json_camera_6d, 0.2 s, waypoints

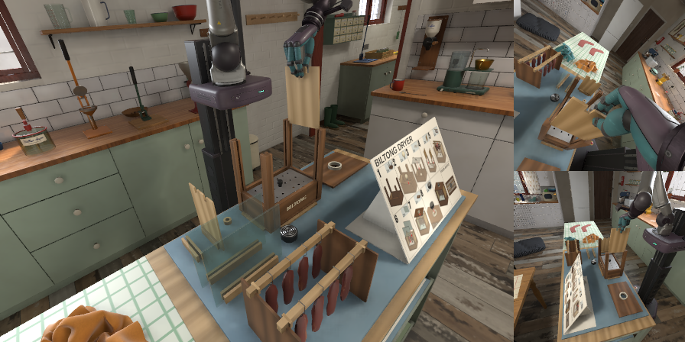R 137 -306 771, 6 91 41, -80 29 -53, 0, tips 15 40 124, 24 53 125, 6 54 125, -10 43 56, -22 42 51. Base. Camera 597, -8 -86 -51
{"arm": {"position": [0.137, -0.306, 0.771], "rotation": [0.600, 0.301, -0.742, -0.798, 0.289, -0.529], "gripper": 0.000, "thumb": [0.015, 0.040, 0.124], "index": [0.024, 0.053, 0.125], "middle": [0.006, 0.054, 0.125], "ring": [-0.010, 0.043, 0.056], "little": [-0.022, 0.042, 0.051]}, "base": [0.000, 0.000, 0.000]}

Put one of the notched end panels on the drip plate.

{"arm": {"position": [0.139, -0.303, 0.771], "rotation": [0.602, 0.319, -0.732, -0.797, 0.289, -0.530], "gripper": 0.000, "thumb": [0.022, 0.081, 0.099], "index": [0.018, 0.030, 0.113], "middle": [0.004, 0.034, 0.112], "ring": [-0.010, 0.043, 0.056], "little": [-0.021, 0.041, 0.052]}, "base": [0.000, 0.000, 0.000]}
